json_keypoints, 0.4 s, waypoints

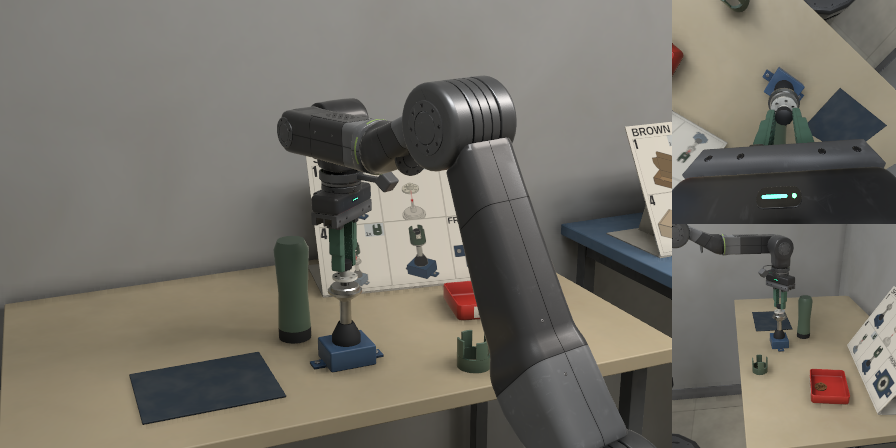R 269 -561 177, 0 0 -100, 60 80 0, 24. Base. Camera 396 753 645, -8 -95 -29, -99 10 -3
{"arm": {"points": [268.8, -560.9, 297.1, 255.7, -578.7, 177.2, 282.0, -543.6, 177.1]}, "base": [0.0, 0.0, 0.000]}

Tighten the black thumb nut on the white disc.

{"arm": {"points": [268.3, -561.7, 297.3, 250.6, -585.4, 177.4, 285.9, -538.3, 177.3]}, "base": [-0.1, 0.2, 0.000]}
